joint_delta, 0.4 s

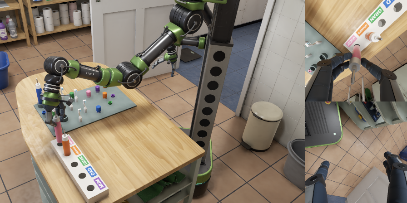R joints 0 -48 138 0 -109 0, 185 -219 760, 36 0 -93, 93 0 36, 126, tips 0 -75 146, 12 74 147, -12 74 147. L joints 41 48 71 -24 -90 -145, 558 689 992, -1 -5 -100, 13 99 -5, 18, tips 0 18 145, 12 -17 146, -12 -17 146. Torso joints 566. Base. Camera 103 1579 1806, 6 -80 -59, -99 -12 6

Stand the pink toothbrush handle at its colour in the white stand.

Ri500500500m500500500 L500493492499513506485t500485494i500513495m500512496 B500500500
